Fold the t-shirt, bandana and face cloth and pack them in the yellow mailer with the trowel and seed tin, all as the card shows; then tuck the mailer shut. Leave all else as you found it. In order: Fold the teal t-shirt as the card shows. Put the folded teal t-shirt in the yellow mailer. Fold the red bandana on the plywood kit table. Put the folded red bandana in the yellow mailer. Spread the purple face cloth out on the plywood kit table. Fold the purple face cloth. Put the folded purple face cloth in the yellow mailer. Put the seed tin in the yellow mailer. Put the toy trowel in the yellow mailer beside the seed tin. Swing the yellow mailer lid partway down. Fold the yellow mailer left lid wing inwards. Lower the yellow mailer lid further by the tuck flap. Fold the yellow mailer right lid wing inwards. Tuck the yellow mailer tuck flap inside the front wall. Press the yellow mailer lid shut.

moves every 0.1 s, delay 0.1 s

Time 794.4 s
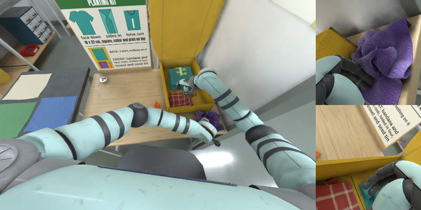C559 R534625351500600500442500582037t513515604i517564606m503564605e592598277 L562653306500600500451500413035t512485604i518438605m504437605e478590296 E507555

L499501501500499500500t500496500i500504500m500505500
L500501501t500496500i500504500
L500500501t500496500i500504500m500504500
Lt501495500i500505500m500504500
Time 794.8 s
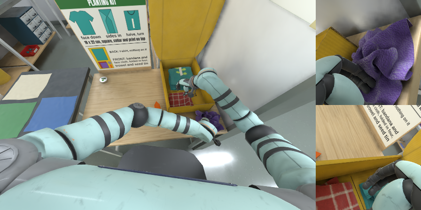C559 R534625351500600500442500582037t513515604i517564606m503564605e592598277 L562653306500600500451500413025t512481605i517443605m504444605e479590296 E507555

L499501501t501495500i500505500m500504500
L499501502t500495500i500505500m500504500
L499501502t500495500i500505500m500504500
L500501501t500494500i500505500m500504500
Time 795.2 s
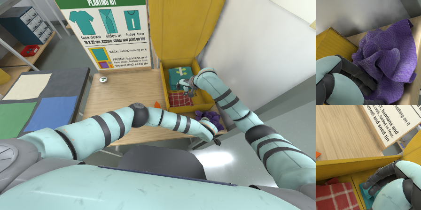C559 R534625351500600500442500582037t513515604i517564606m503564605e592598277 L562653307500600500451500413017t513478605i517448605m504448605e479590296 E507555

L500501501t500494500i500505500m500504500
L499501501t500494500i500505500m500505500
L499501502t501493500i500506500m500505500
L500501502t500493499i500506499m500505500
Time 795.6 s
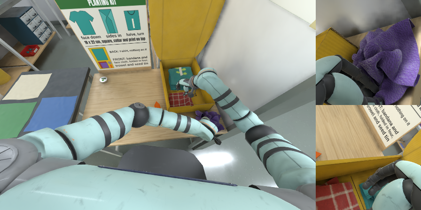C559 R534625351500600500442500582037t513515604i517564606m503564605e592598277 L563653308500600500451500413006t512472605i518454606m504453605e479589296 E507555

L500501502t500497499i500506498m500505500
Lt500498499m500506500
Li500504499m500506499
Lt500491498i500501500m500501499
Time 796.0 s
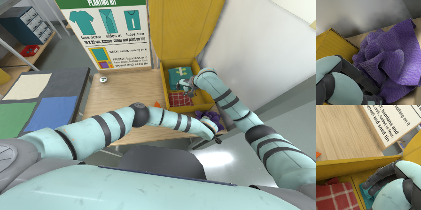C559 R534625351500600500442500582037t513515604i517564606m503564605e592598277 L563653309500600500451500413001t513472605i518459605m503458606e480589296 E507555

Lt501487496i499504498m500501498
Lt501484496i499506498m501502498
Lt501486496i499507497
Li499508497
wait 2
L499499500
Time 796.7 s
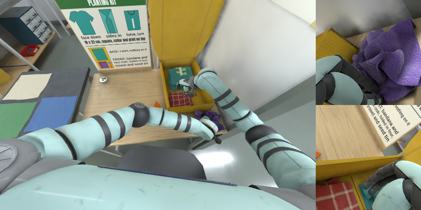C559 R534625351500600500442500582037t513515604i517564606m503564605e592598277 L563653308500600500451500413000t513469605i518457606m504458605e480589296 E507555

L498497500
L498495499
L498494499500501500500
R499498498500501500500 L497493499
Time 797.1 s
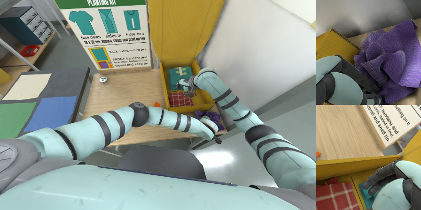C559 R533625351500600500442500582037t513515604i517564606m503564605e592598277 L563652308500600500451500413000t513469605i518457606m504458605e479589296 E507555

R500498498 L496492498
R500498498501501500500 L496493498
R501498498501502500500 L495494498
R502498497500503499500 L492495497
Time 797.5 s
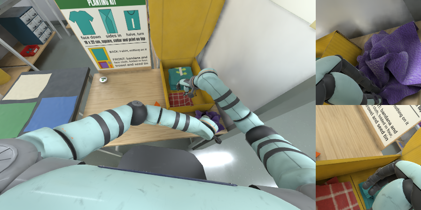C559 R534625350500600501444499583037t513515604i517564606m503564605e592598276 L562649308500600500451500413000t513469605i518457606m504458605e478589297 E507555

R503498496500504499500 L489495497
R505498495500504500500 L485495496
R507498493500505500500 L480496496
R508498491500505500500 L477496495e480502509
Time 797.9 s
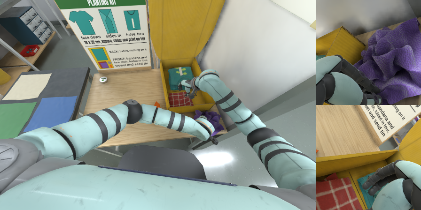C559 R536625349500600501448500585037t513515604i517564606m503564605e594599274 L557648307500600500451500413000t513469605i518457606m504458605e473590299 E507555

R509498490500505500500 L476497495
R510498490500505500500 L475498495
R511498489500505500500 L475498495500500500500
R511499486500505500500 L475498496
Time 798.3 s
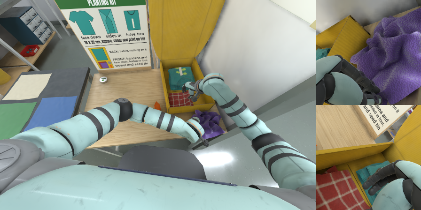C559 R541625345500600501456499590037t513515604i517564606m503564605e597600270 L546647305500600500451500413000t513469605i518457606m504458605e463592303 E507555

R512500484499505500500 L475499496e479501505
R512500483499505500500 L475499496e479500505
R513501481500505499500 L475499497e479501504
R513502480500505499500 L476499497e479501503
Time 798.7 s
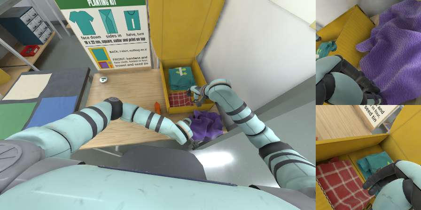C559 R546625339499600500462500593037t513515604i517564606m503564605e601601263 L536647303500600500450500413000t513469605i518457606m504458605e453593305 E507555

R513501480500505500500 L477499496e479500502
R512501481500504500500 L478499497e481499502
R511503482500503500500 L479499498
R509503483500502500500 L481499498
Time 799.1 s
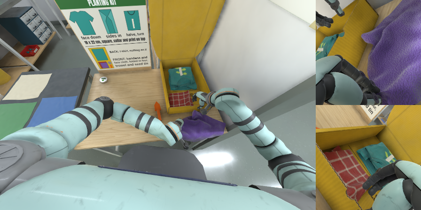C559 R553627329500600501469499595037t513515604i517564606m503564605e606602254 L525647302500600500451500413000t513469605i518457606m504458605e444593306 E507555

R508503484 L482499498
R508505486499501499500 L484499497
R507505487 L485499498
R506505487500501500500 L486499498
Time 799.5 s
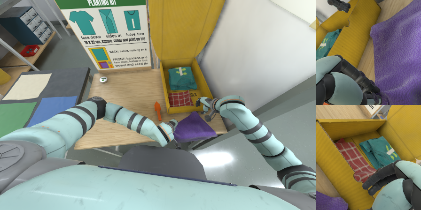C559 R557629323500600500471500596037t513515604i517564606m503564605e609602246 L518647302500600500451500413000t513469605i518457606m504458605e436593306 E507555

R506505488 L488498498
R505504489500501500500 L490499498e492496502
R504504490 L491499498
R503503492500501500500 L492499499
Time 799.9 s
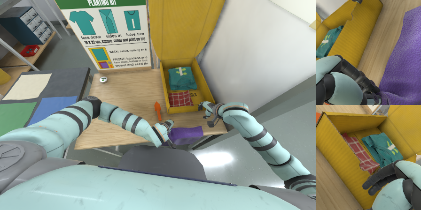C559 R560631319500600500473500596037t513515604i517564606m503564605e611601239 L513647301500600500451500413000t513469605i518457606m504458605e432593306 E507555

R502502493 L493499499
hold
hold
R499499499
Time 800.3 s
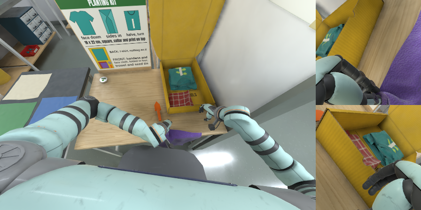C559 R561633316500600500473500596037t513515604i517564606m503564605e612601236 L511647301500600500451500413000t513469605i518457606m504458605e429592306 E507555

hold
hold
hold
hold
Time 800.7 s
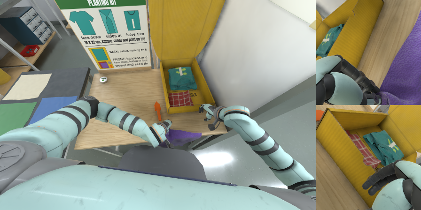C559 R561633316500600500473500596037t513515604i517564606m503564605e612601236 L511647301500600500451500413000t513469605i518457606m504458605e429592306 E507555

hold
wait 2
R499499498500497500500
R498500496500494500500
R498501494500491500500
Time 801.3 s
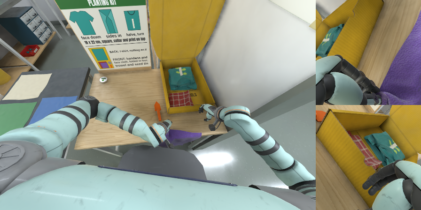C559 R561633316500600500472500596037t513515604i517564606m503564605e612601236 L511647301500600500451500413000t513469605i518457606m504458605e429592306 E507555

R497501492500489500500
R497502491500488500500
R496503491500486500500
R496503491500484500500
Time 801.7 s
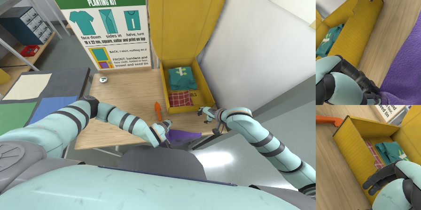C559 R560635312500600500454500589037t513515604i517564606m503564605e616598234 L511647301500600500451500413000t513469605i518457606m504458605e429592306 E507555

R496503490500483500500e508491499
R496504489500482500500
R496505489500481500500
R496506489500481500500
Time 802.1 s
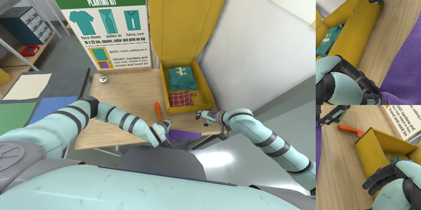C559 R558637308500600500432500573037t513515604i517564606m503564605e619593234 L511647301500600500451500413000t513469605i518457606m504458605e429592306 E507555

R495507489500481500500
R495507490500482500500
R495507490499483500500
R495507490499483500500
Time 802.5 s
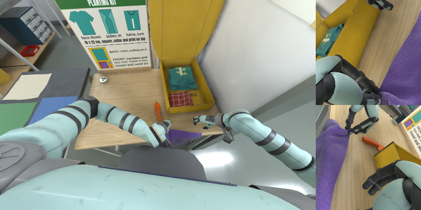C559 R556641303500600500414500551037t513515604i517564606m503564605e622589236 L511647301500600500451500413000t513469605i518457606m504458605e429592306 E507555

R496507491500483500500
R496507492500485500500e498503505
R496507492500486500500
R497506493500488500500
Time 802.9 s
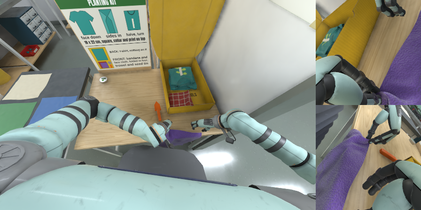C559 R555644300500600500405500531037t513515604i517564606m503564605e622589239 L511647301500600500451500413000t513469605i518457606m504458605e429592306 E507555

R497505494500490500500
R497504495500491500500
R497503496500493500500
hold
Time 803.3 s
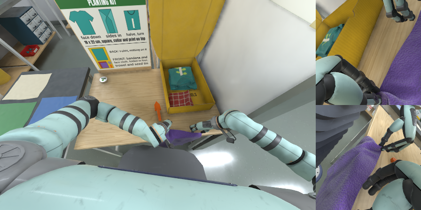C559 R554647298500600500401500515037t513515604i517564606m503564605e621590241 L511647301500600500451500413000t513469605i518457606m504458605e429592306 E507555

hold
R499499499
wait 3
R499499498500498499500
R499499498500496499500
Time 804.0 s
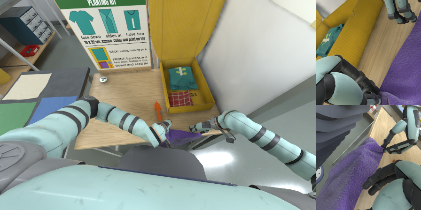C559 R553648297500600500401500512037t513515604i517564606m503564605e621590241 L511647301500600500451500413000t513469605i518457606m504458605e429592306 E507555

R498501498500494500500
R498503497500493500500
R498504497500492500500
R498505498500493500500
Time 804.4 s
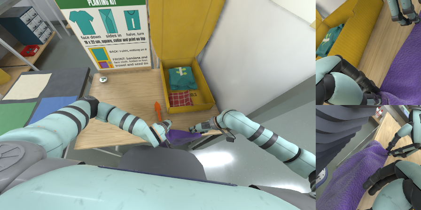C559 R553649296500600500400500503037t513515604i517564606m503564605e620590243 L511647301500600500451500413000t513469605i518457606m504458605e429592306 E507555

R499505499500496500500
R499505499500498500500
R499503499
hold
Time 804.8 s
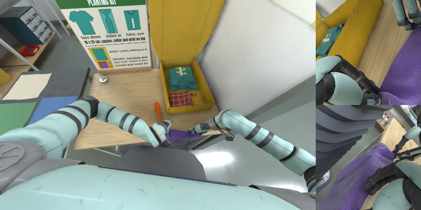C559 R553652296500600500400500496037t513515604i517564606m503564605e619591244 L511647301500600500451500413000t513469605i518457606m504458605e429592306 E507555

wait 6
R499499499
R500500498
R500500498
R499500499
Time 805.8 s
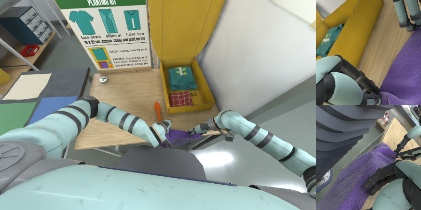C559 R553653296500600500400500496037t513515604i517564606m503564605e619592244 L511647301500600500451500413000t513469605i518457606m504458605e429592306 E507555

R499501499
hold
hold
Ri500498499
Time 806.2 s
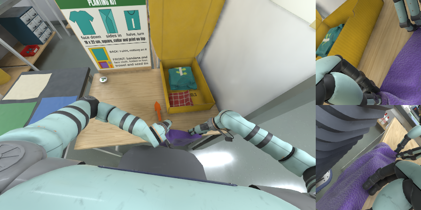C559 R553653296500600500400500496036t513515604i517564606m503564605e619592244 L511647301500600500451500413000t513469605i518457606m504458605e429592306 E507555

R499500499t500505500i500494500m500496500
R498501500i500495500
R497501500i500496500m500496500
Rt500505500i500495500m500496500
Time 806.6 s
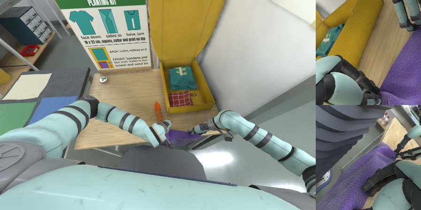C559 R553653296500600500400500496030t513518605i518560605m503560605e619592244 L511647301500600500451500413000t513469605i518457606m504458605e429592306 E507555

R498500500i500495500m500496500
R497501500t500505500i500495500m500496500
Rt500505500i500494500m500496500
R498500500t500505500i500494500m500496500
